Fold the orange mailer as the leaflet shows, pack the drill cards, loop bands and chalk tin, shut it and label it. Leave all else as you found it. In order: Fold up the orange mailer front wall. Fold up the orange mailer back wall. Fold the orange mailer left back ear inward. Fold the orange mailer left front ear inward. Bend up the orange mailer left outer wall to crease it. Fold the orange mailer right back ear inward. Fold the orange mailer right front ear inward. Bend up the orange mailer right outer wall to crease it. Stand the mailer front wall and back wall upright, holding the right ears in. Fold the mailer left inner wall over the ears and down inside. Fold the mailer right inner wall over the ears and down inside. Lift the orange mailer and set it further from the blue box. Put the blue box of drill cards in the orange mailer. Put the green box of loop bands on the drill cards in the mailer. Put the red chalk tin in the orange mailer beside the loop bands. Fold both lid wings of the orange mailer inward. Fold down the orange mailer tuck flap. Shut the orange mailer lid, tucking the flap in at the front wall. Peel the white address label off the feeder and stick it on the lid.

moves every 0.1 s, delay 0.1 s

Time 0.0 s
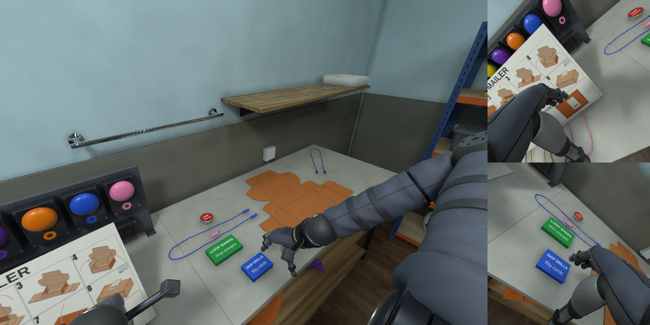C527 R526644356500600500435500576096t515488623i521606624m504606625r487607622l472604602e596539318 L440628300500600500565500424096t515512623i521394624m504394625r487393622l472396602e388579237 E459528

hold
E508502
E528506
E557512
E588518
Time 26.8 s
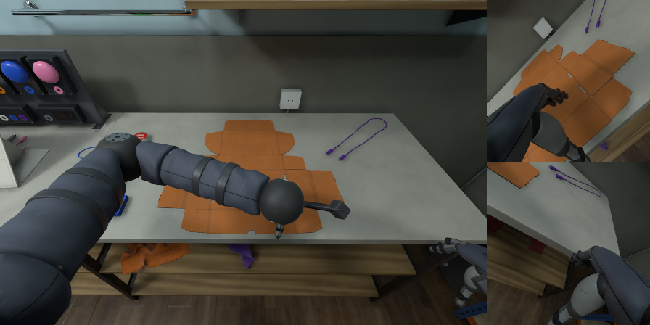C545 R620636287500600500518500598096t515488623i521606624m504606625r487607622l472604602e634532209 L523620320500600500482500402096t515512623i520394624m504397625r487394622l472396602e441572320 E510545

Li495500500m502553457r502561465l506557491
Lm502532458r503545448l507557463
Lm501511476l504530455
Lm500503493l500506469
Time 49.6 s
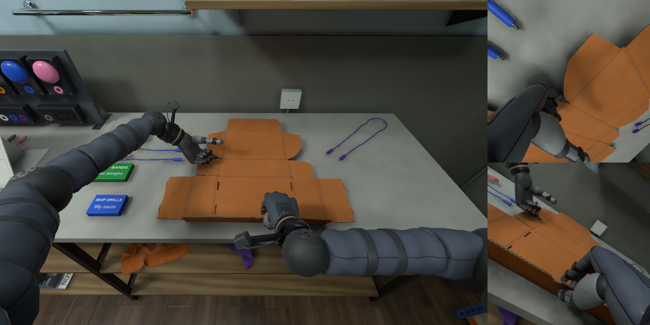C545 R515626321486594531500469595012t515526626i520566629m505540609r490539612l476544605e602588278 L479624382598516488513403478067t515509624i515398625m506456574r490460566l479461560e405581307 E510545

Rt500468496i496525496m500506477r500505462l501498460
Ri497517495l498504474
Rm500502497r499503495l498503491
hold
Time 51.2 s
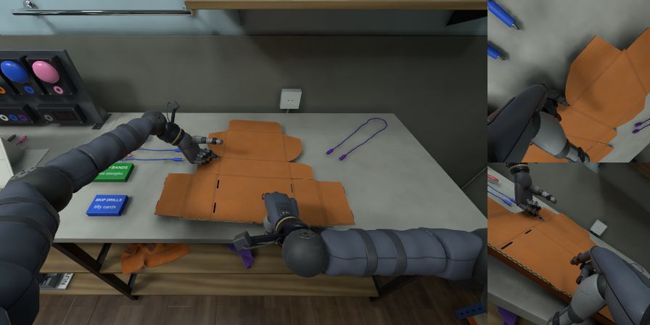C545 R514626321486594531501469595070t515488623i515601625m506544574r490540566l479539560e602588278 L479624382598516489513403478062t515509624i515407627m506457574r490460566l479461560e405581307 E510545

hold
hold
hold
Li500502500
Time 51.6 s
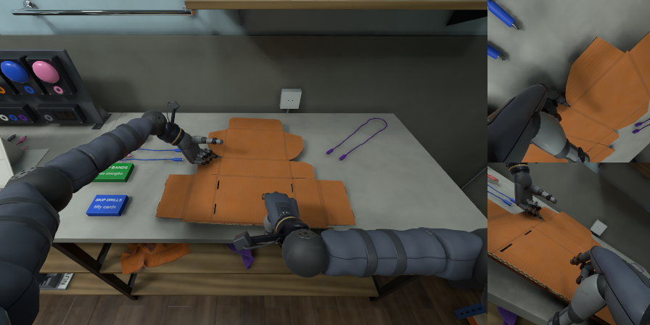C545 R514626321486594531501469595070t515488623i515601625m506544574r490540566l479539560e602588278 L479624382598516489513403478062t515509624i515408627m506457575r490460566l479461560e405581307 E510545

Li500501500
hold
R496502501495497498500
R492506501488494496500
R489508502484493495500 Li500501500
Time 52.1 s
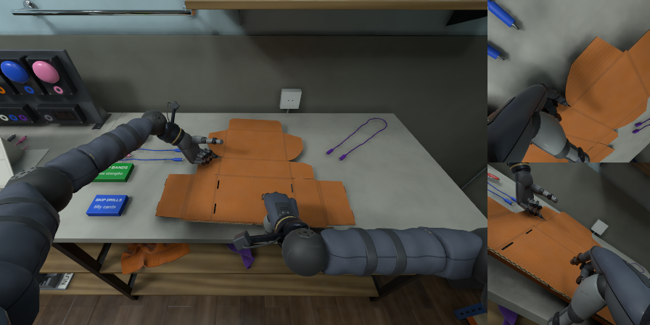C545 R514626321486594530500470595070t515488623i515602625m506544574r490540566l479539560e602588278 L479624382598516489513403478062t515509624i515408627m506457575r490460566l479461560e405581307 E510545

R489509501483492495500e490486514 Lm500499500
R489509501484492496500
R491511501485493496500
R494516501490496497500
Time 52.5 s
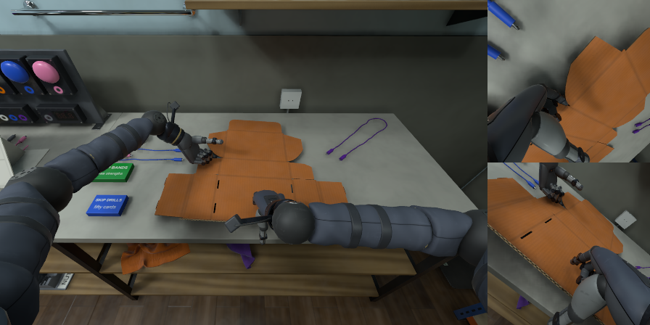C545 R509631320492600503486496599070t515488623i515602625m506544574r490540566l479539560e598583284 L479624382598516489513403478063t515509624i515407626m506456574r490460566l479461560e405581307 E510545

R497520500 L500499499t500498501i500504502
R500516499 L502489494504502498500
R502510499t500501501i501504499 L504477487508504495500m500501500e482494491
R502510500i502504499 L505476482511506495500i500507501
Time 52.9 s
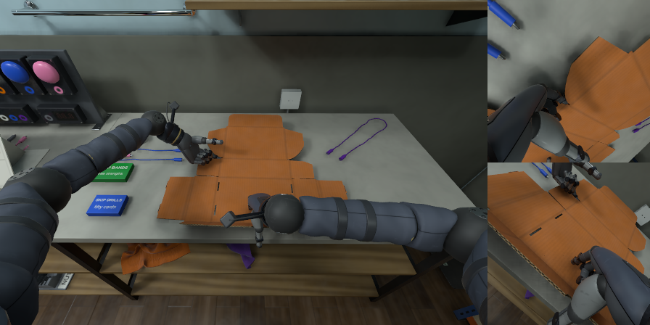C545 R507636321494600495483504598071t515487622i514603624m506544574r490540566l479539560e595584285 L479622381598515488512404475064t515508624i516403626m506456575r490460566l479461560e403581306 E510545

Ri502504499 L506482479514506495500i499505501
Ri503504499 L505489478517505495500i497501500
Rt500504501 L503494478517503495500i497501500
Rt499505501 L502496478517502495500
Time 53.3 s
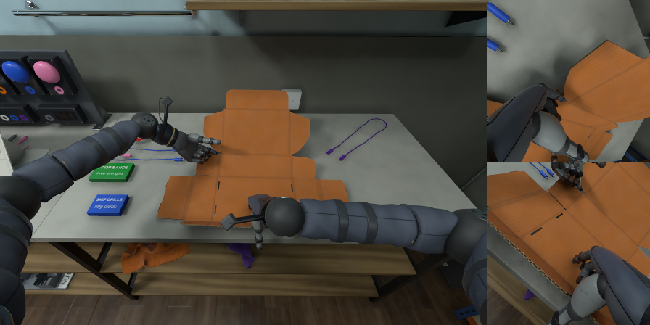C545 R507636320494600496483502599075t516485622i513606623m506544574r490540566l479539560e595585285 L479614374598512485504411454065t515507625i518398625m506457575r490460566l479461560e393580299 E510545

Ri504502499 L502497478517501496500i497503501
Rt498504501 L502498478518502496500t500493502i498510503m500500499r500500499l500500499
L501500477518502496500t500487502i499517504m500500497r500500497l500500497
Rt497503501 L501502477518503497500t500484502i500520504m500500497
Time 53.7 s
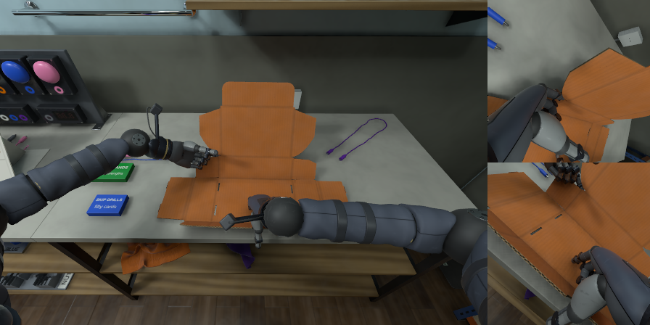C545 R508637321495600496484503599071t517488623i514605624m506544574r490540566l479539560e595585285 L479612365598511487499427432065t515506625i515395624m506457574r490460566l479461559e384581289 E510545

Rt497503500i504503499 L502502478518503497500t500509498i500498499m500500501r500500501l500500501
L502504478518503497500i500489497l500500502
Rt498504500 L501507477518504498500t500514497i500486496
Rt498504501 L500510476518504500500i500492497r500500501l500500501
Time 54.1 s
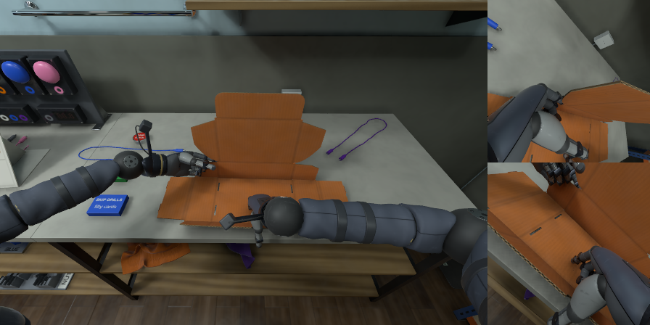C545 R508637321494600496484503599070t515490623i515605624m506544574r490540566l479539560e595585285 L478613356599511487494448415062t515505625i515400625m506457574r490460565l479461559e379584280 E510545

Ri503504499 L500511476518504501500t500503499
L500514475518504502500
L501517475518504503500
L502521475518504504500t500501500
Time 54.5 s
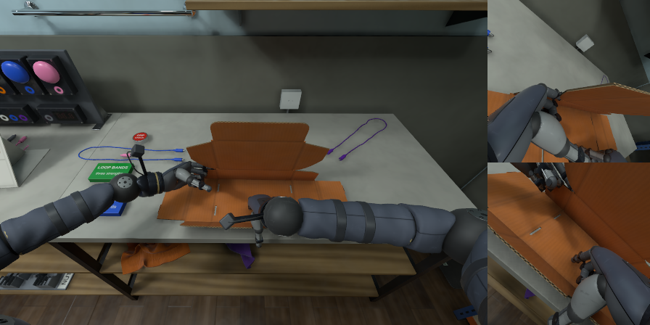C545 R508637321495600495484504599070t515491623i516607623m506544574r490540566l479539560e595585285 L477618346598516485490473404072t515511623i515392623m506457574r490460566l478461560e377591269 E510545

L501523476517503505500t501500500i500502500
Ri503500500 L501510491506501502500t500499500i500502501
Rt499503501 L502492510491499498500
Ri502499501 L503483522483499496500i499504501
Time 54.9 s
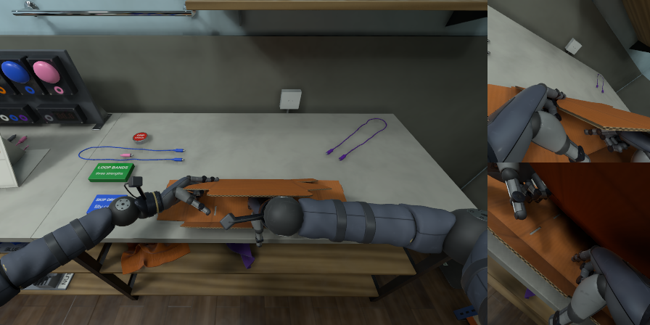C545 R508637321495600495484504599069t514492623i516608623m506544574r490540566l479539560e595585285 L477625338596524487488493401072t515512623i516393623m506457574r490460566l478461560e379599259 E510545

Rt500502500i502498501 L501481525481498496500t500497501i499502500e495472532
Rt500502500i501497501 L501484524481497497500t500493502i500505502m500500499r500500499l501500499e497472530
Rt500501500 L501488524481497499500t500499501i500503502m500499500r499500500l501500500
Rt500501501i501496502 L501491524481497500500i500504502m500500501r500500501
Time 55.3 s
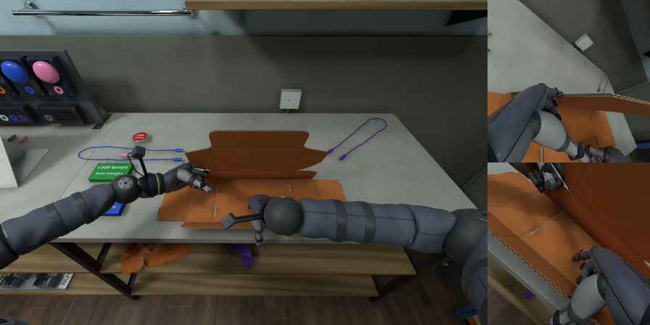C545 R508637321494600495483504599068t515493623i516608623m506544574r490540566l479539560e595585285 L478616347598515485490467406067t515508624i515395624m506457574r490460566l479461559e377588272 E510545

Ri501495503 L501492525481496500500t500502500i499504501m500500501r500500501
L502494524481497501500
Rt499501500i501495502 L503498522481498502500i500502501
Rt499500499i501495502 L503501521481498503500t500499500
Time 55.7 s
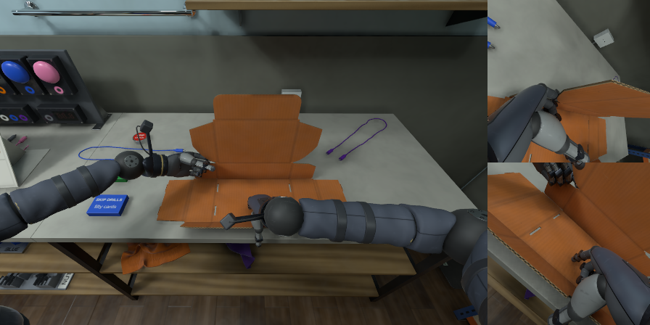C545 R508637321494600496483503599069t516492624i516608623m506544574r490540566l479539560e595585285 L479613358598511485494442419066t515509624i515399625m506456575r490460566l479461560e380582283 E510545

Rt499501499i501494502 L502502521481498504500t500499500
Rt499502500 L502501521481499504500t500496501i500504501m500500499r500500499
Rt500501501 L502502521481499504500t500499500i500498499
Rt499500500i501494502 L496502519483499503500t500496501i500499500
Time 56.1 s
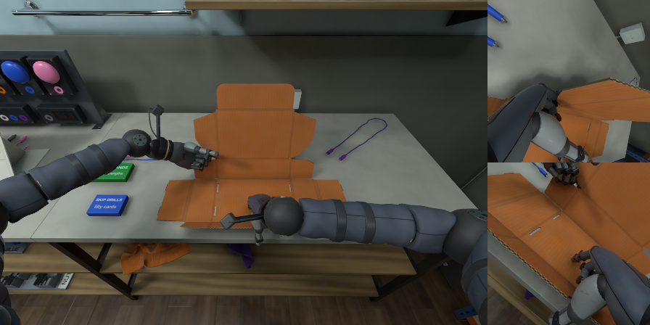C545 R508637321494600496483503599067t516493623i516607623m506544574r490540566l479539560e595585285 L479613366598511485499421438062t515507625i515403626m506456574r490460566l479461560e386580292 E510545

Rt499500500 L486502516486499502500t500492502i500504501m500500498r500500498l500500498
L469501511492499501500t500502500i500496499m500500501r500500501l499500500
Ri501493502 L455500505m500500501r500500501l500500501e488492492
L464500502
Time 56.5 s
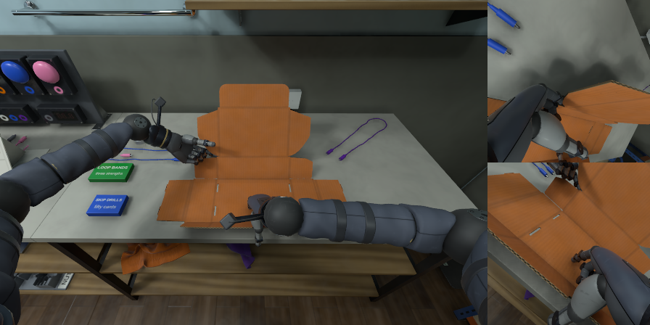C545 R507637321494600496483503599068t516492623i516607623m506544574r490540566l479539560e595585285 L473614373598511484503410456056t515502626i515404627m506456573r490460565l479461559e390579297 E510545

Rt498501500 L486500501
Ri501491503
Rt499501500i501489503
Rt499502501i501488504
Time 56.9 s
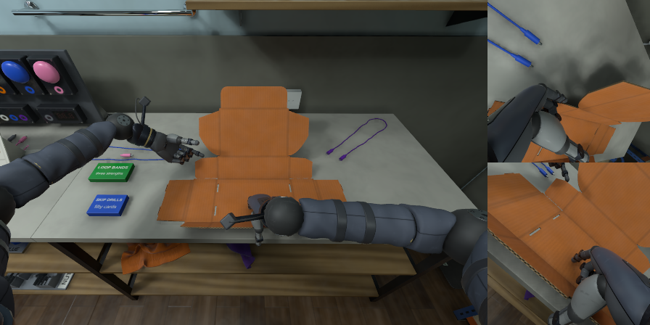C545 R508637321494600496483503599068t516493623i515607623m506544574r490540566l479539560e595585285 L464614373598511484503410456064t515507625i515400625m506456574r490460566l479461560e388577295 E510545

hold
Ri501487503
Rt499500500 L501501501
Ri501488503
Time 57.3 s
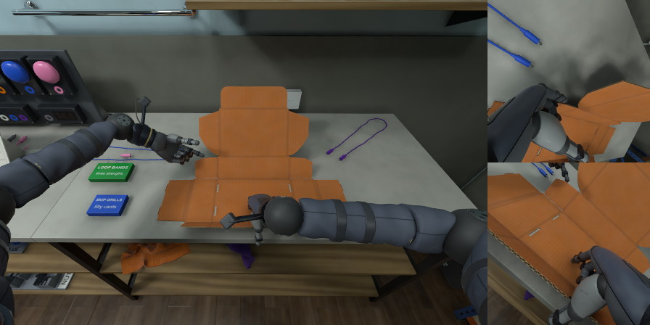C545 R508637321494600496483503599066t516493624i515605624m506544574r490540566l479539560e595585285 L464614373598511484503411455064t515507625i515400625m506456574r490460566l479461560e388577295 E510545

Rt499501500i501487503
Rt499502500i501486503
Rt499501500i501487503
Ri501486503
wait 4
Ri501486503
hold
hold
Rt498501500
hold
hold
Le501504500
Rt499501500 Le503511498
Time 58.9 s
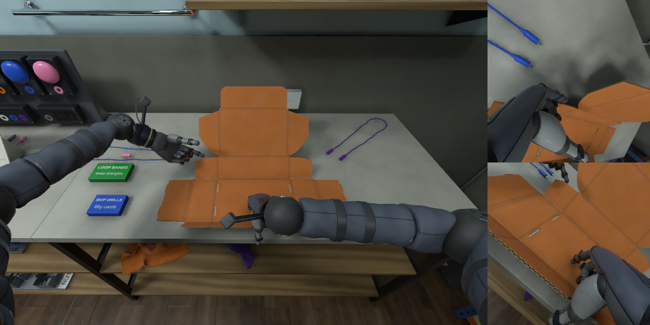C545 R507637321494600496483503599066t516493624i515603624m506544574r490540566l479539560e595585285 L464614374598511484503411455064t515507625i515400625m506456574r490460566l479461560e388577295 E510545

Le505517497
Le507520497
Rt499502501 Le508521497
Le510521497
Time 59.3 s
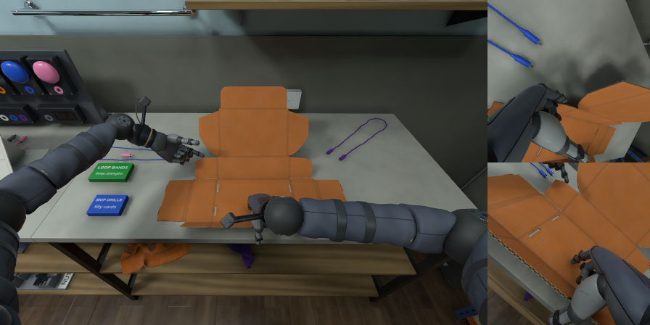C545 R507637321494600497483502599065t516494624i515603624m506544574r490540566l479539560e595585285 L464614374598511484503411455064t515507625i515400625m506456574r490460566l479461560e390583294 E510545

Ri501487503 Le512522497
Rt499501500 Le513522498
Rt499500500 Le515521499
Le517521499
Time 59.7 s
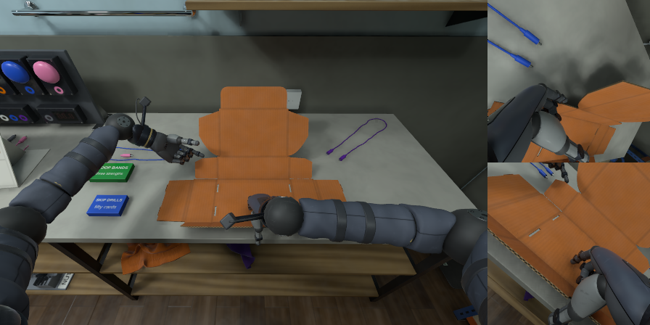C545 R507637321494600496483503599064t516494624i515603624m506544574r490540566l479539560e595585285 L464614374598511484503411455064t515507625i515400625m506456574r490460566l479461560e395593292 E510545

Rt499499500i501488503 Le519521500
Rt499501500 Le521521500
Rt499501500 Le522519501
Ri501489503 Le521515501
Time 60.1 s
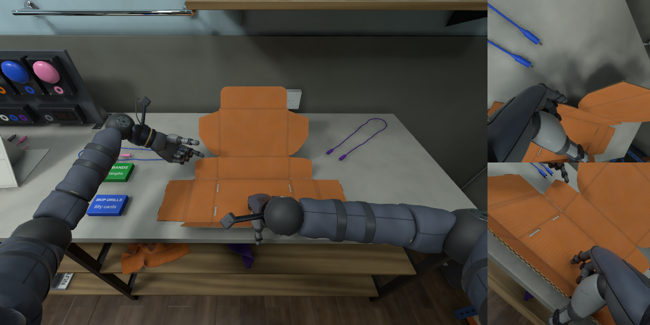C545 R507637321494600496483503599065t516493624i515603625m506544574r490540566l479539560e595585285 L464614374598511484503411455064t515507625i515400625m506456574r490460566l479461560e403602292 E510545

Rt499501500i501489502
Rt499500500
hold
Ri501488503
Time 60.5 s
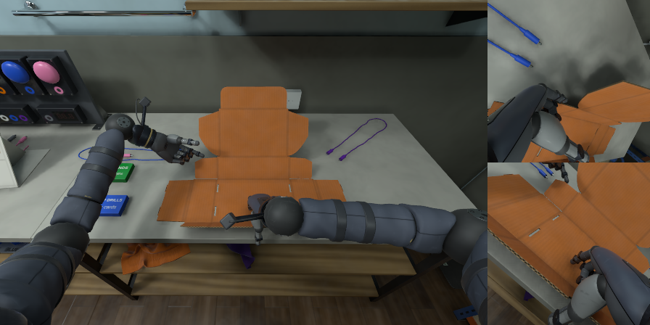C545 R507637321494600496483503599065t516493624i515602624m506544574r490540566l479539560e595585285 L464614374598511484503410456064t515507625i515400625m506456574r490460566l479461560e408606292 E510545

Rt499502501i500489503
Rt499502500
Rt499501500 L500501500t500498500i500501500
Rt499500499i501489502 L498505500506502503500t500490500i500510500
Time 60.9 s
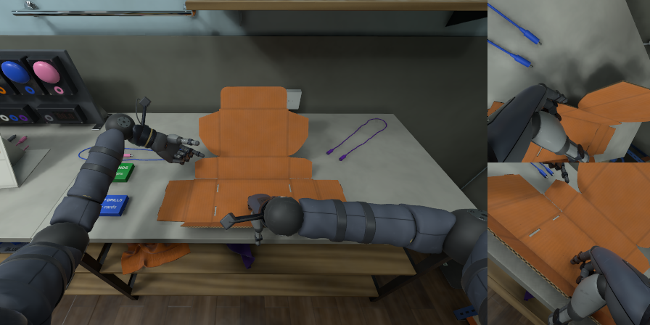C545 R507637321494600496483503599065t516493624i515602625m506544574r490540566l479539560e595585285 L464614374598511484503411455064t515507625i515400625m506456574r490460566l479461560e408606292 E510545

Rt499501500 L497510499513503505500t500489500i500510500
Rt499500500 L497513498517503505500t500491499i500509499
Rt499501501i501488503 L497514496517504505500t500493500i500507500m500500499r500500499l500500499
Ri501487503 L497513496517504505500t500499500i500501500m500500501r500500499
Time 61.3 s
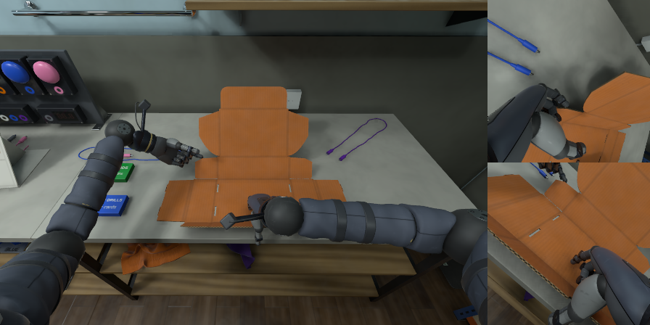C545 R507637321494600496483503599065t516493624i515602624m506544574r490540566l479539560e595585285 L463619373596521483506421439045t515494624i515412625m506456574r490460566l479461560e406608288 E510545

Rt499501500i501488503 L498513496517504505500t500499500i499500500m500500501r499500500
Rt499499499i501489502 L499513495517504505500i500499500r500500501
L500512494517504505500l500500501
Rt499500500 L501512493517503505500
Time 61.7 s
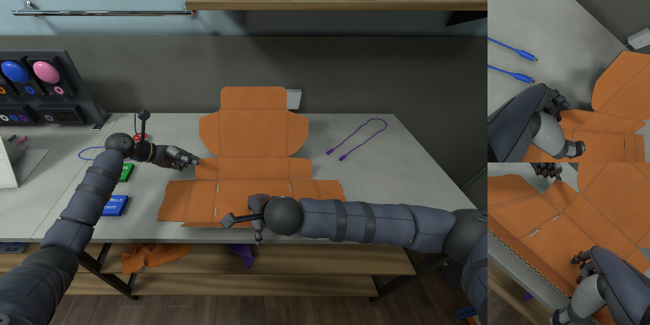C545 R507637321494600496483503599065t516493624i515602625m506544574r490540566l479539560e595585285 L462625370593532484507440420043t515493625i515413625m506456575r490460566l478461559e404612282 E510545

Ri501487503 L502512493517503505500
L504512493517504504500t500501500
L504510492516504505500m500500499
Ri501488503 L502500483513503506500t500496500i500505500r500500499l501500499
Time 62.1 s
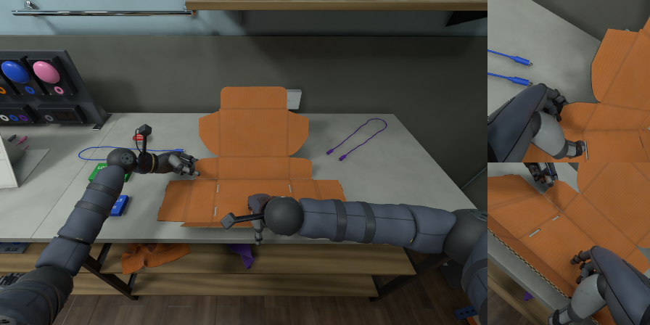C545 R507637321494600497483502599065t516493624i515602625m506544574r490540566l479539560e595585285 L462630367590543488505463407043t515493625i515413626m506456575r490460567l478461560e403616274 E510545

Rt499501500i501489503 L501488474511502508500t500499500i500501500l501500500
Ri501490502 L505484469511501510500t500493500i500507500l500500499e486502474
L512486470511500512500t500501500i500501500l500500501e491503476
Rt499501500 L521491472510500513500t500497500i500506500l500500499e498504482
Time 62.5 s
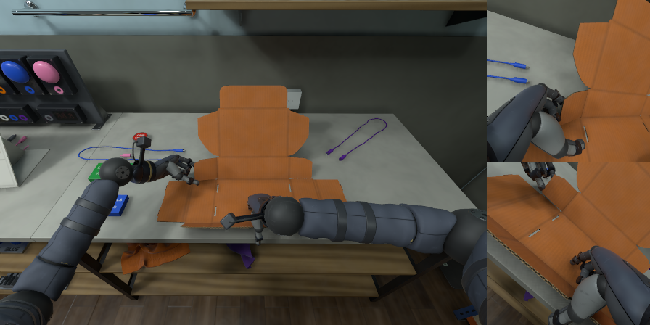C545 R507636321494600497483502599064t516493624i515601625m506544574r490540566l479539560e595585285 L464626356583556495507482402038t515489625i515416626m506456574r490460566l479461559e399617264 E510545

Ri501490502 L530494475510499513500t500502500i500499500l501500500
Rt499501500 L538499481510499514500
L541504488509499514500l500500501
Rt499501500 L542510500509500512500
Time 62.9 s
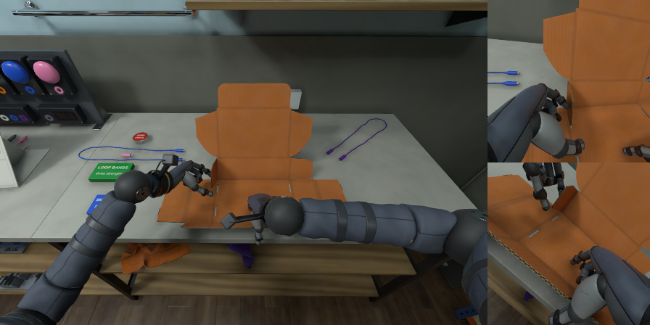C545 R508637321494600497483502599063t515494624i515601625m506544574r490540566l479539560e595585285 L476625347569572507511499401040t515490625i514414625m506456574r490460566l479461559e401621258 E510545

Rt499498499 L538515509509502509500i501501500
L516506507503501504500i501501500
L490493499495499498500t500501500
L469488498491499492500
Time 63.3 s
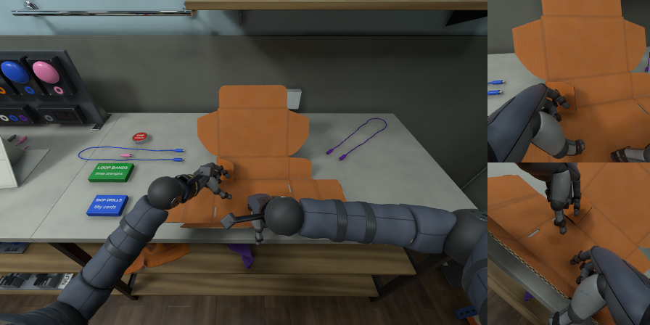C545 R507637321494600497483502599065t516493623i516601625m506544574r490540566l479539560e595585285 L487628348562578512510507401040t515491625i515415625m506456574r490460566l479461560e412626261 E510545

L459490501489500488500
L458495510489501486500i500499500
L461500515490501486500t500498500i500503500
L467503505497501491500t500491500i500505500
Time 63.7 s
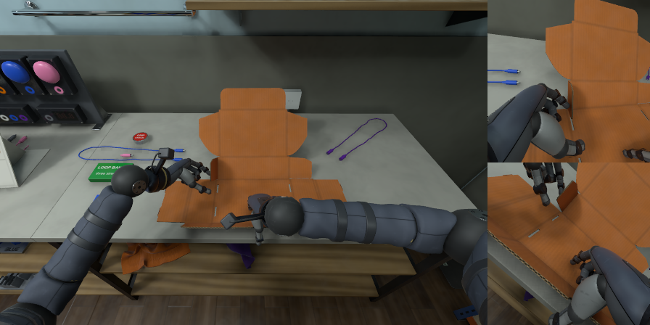C545 R508637321494600497483502599065t515492623i515601625m506544574r490540566l479539560e595585285 L471624350575566500509490401040t515491625i515415625m506456574r490460566l479461560e401620260 E510545

Rt500500501 L474504489506501497500t500496500
L479504479511501501500t500497500i500505500
L480504477512500501500t500497500i500505500
Rt500501500 L480504477511500501500
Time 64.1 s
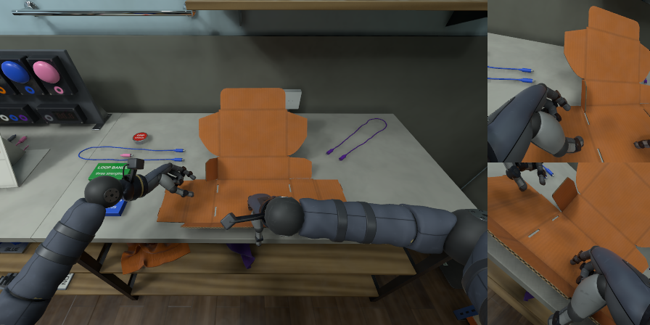C545 R508637321494600497483502599066t516491623i515601625m506544574r490540566l479539560e595585285 L459625345578563505508498400032t515486625i515422626m506456574r490460566l479461560e393617250 E510545

L481505477511501501500i500503500
Rt500501500 L482504477512501501500t501487498i501514498m500500498r500500498l500500498
Rt500502500 L483504476512501500500t500499500i499500500m500500501r500500501l501500500
L487504473513501500500i499496500m500500501r500500501e502491457
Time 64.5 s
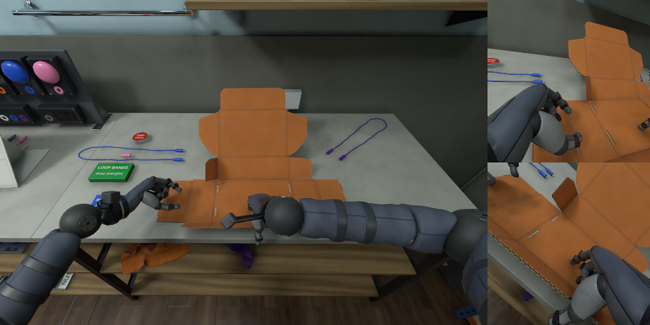C545 R507637321494600497483502599065t516492623i515601625m506544574r490540566l479539560e595585285 L452626337577562514507514401022t516480624i516428625m506456573r490460565l479461559e389613231 E510545

L490504472514501500500l500500501e508494457
Rt499501501 L494505473514501500500
Rt499498499 L498507475512500501500
Rt499501500 L507505481509500501500
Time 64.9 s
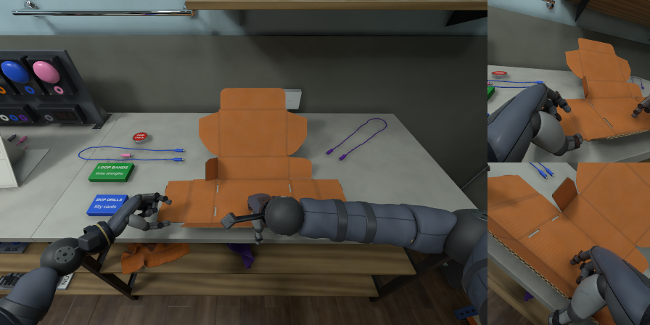C545 R507637321494600497483502599064t516493624i515601625m506544574r490540566l479539560e595585285 L447628324577558527506536407026t515482625i515425625m506456574r490460566l479461560e392610213 E510545

Rt499499499 L516503487507501501500
L520501492504501500500
Rt499499500 L520500495502500500500
L520499498501500500500
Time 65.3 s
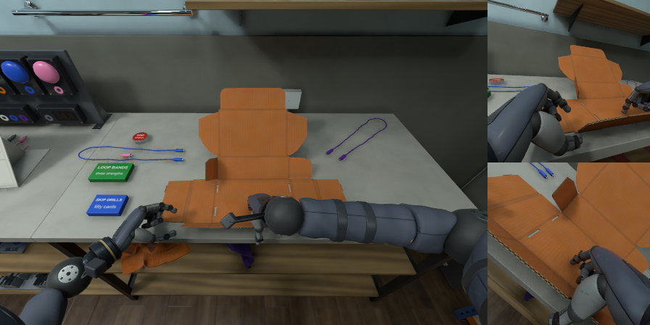C545 R507637321494600497483502599065t516492623i516601625m506544574r490540566l479539560e595585285 L453629318577556532506544410026t515482625i515425625m506456574r490460566l479461560e401613204 E510545

L520498499
L519498499501500500500
Rt499501500 L518497501
Rt499502500 L512490513496502502500
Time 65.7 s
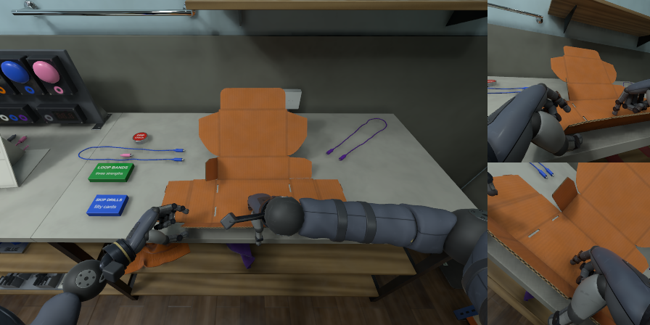C545 R507637321494600497483502599065t516492623i515601625m506544574r490540566l479539560e595585285 L461628317577555533506545411026t515482625i515425625m506456574r490460566l479461560e403614204 E510545

L507482527491504504500
L511480534488504506500
Ri500490502 L521482533487505507500
Rt500495500 L533486525488505507500
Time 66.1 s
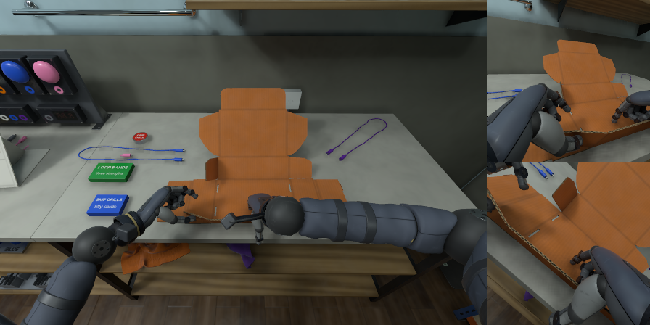C545 R508637321494600497483502599064t515494623i515601625m506544574r490540566l479539560e595585285 L467621328574564521498533406028t514484625i515424625m506456574r490460566l479461560e404622219 E510545

Rt500494500 L541493515490505507500
L544502501492506506500t502498499
L541508489493505505500t503497499
L527501480497503503500t503498500
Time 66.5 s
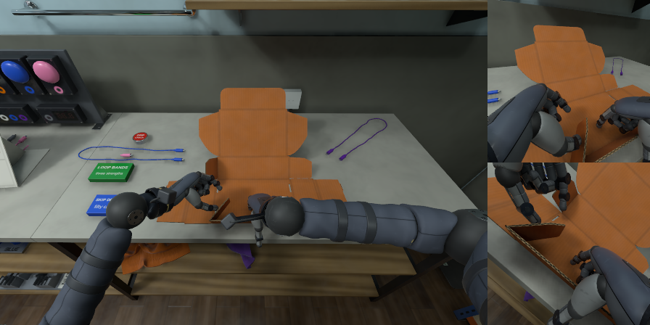C545 R507637321494600497483502598069t515488623i515601625m506544574r490540566l479539560e595585285 L484620331568573505487519403026t514482624i515424625m506456574r490460566l479461560e410628243 E510545

L511487477501502501500t503500500
L497478484e498499497
L487475495t501502500
L483474501t499502500
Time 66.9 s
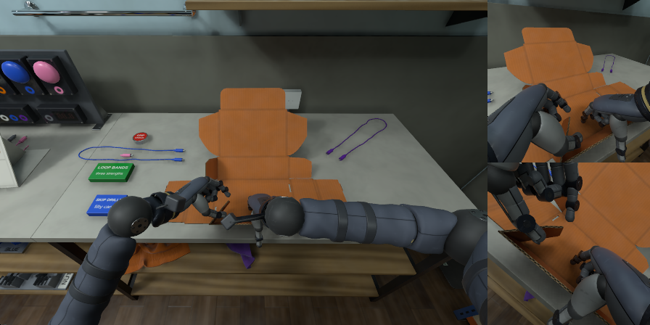C545 R507637321494600497483502598070t515488623i515601625m506544574r490540566l479539560e595585285 L487614323567574503484518403025t517481624i515424625m506456574r490460566l479461560e413630243 E510545

L484475501500500500500
L490484500
hold
Lt499500501
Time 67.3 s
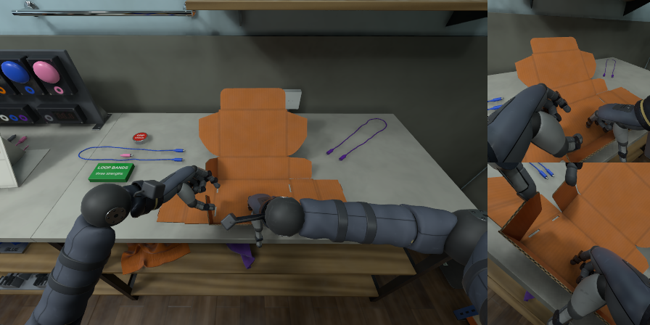C545 R507637321494600497483502598070t515488623i515601625m506544574r490540566l479539560e595585285 L481606323567574503485518403027t516482624i515424625m506456574r490460566l479461560e409627248 E510545

Ri501490502 L500501502
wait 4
Rt500499500
hold
hold
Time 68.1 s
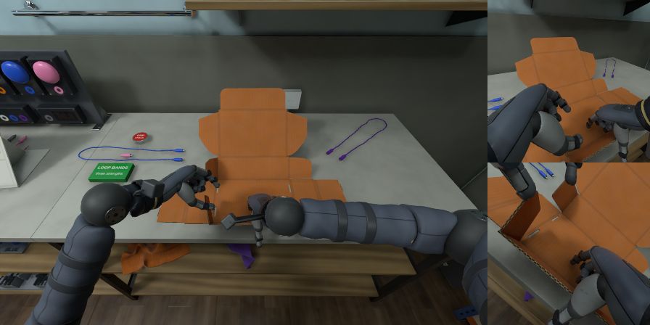C545 R507637321494600497483502598070t515487623i515601625m506544574r490540566l479539560e595585285 L481606323567574503485518403027t515482625i515424625m506456574r490460566l479461560e409627248 E510545

hold
Rt500501500
hold
hold
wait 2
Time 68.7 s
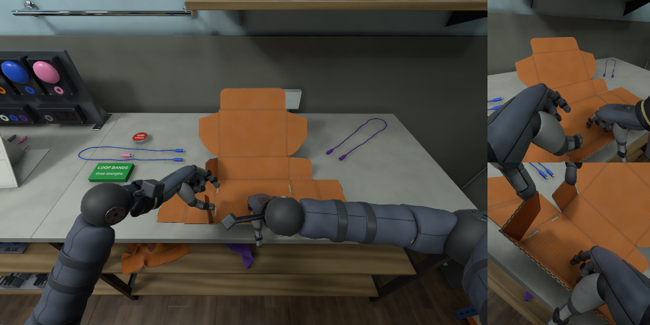C545 R507637321494600497483502599070t515487623i515601625m506544574r490540566l479539560e595585285 L481606323567574503485518403027t515482625i515424625m506456574r490460566l479461560e409627248 E510545

hold
hold
Rt499501500
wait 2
Rt499499499
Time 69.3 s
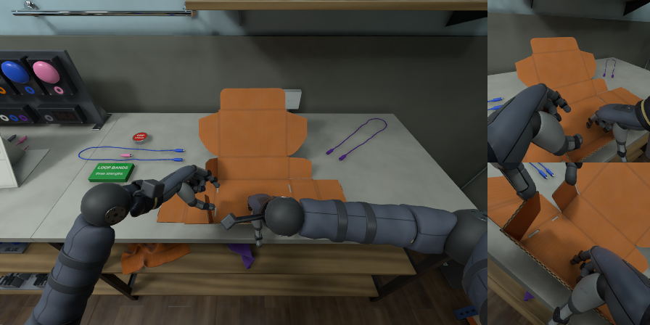C545 R507637321494600497483502599070t515488622i515601625m506544574r490540566l479539560e595585285 L481606323567574503485518403027t515482625i515424625m506456574r490460566l479461560e409627248 E510545

Rt500500499
Rt500498499
Rt499495498
Rt499494498
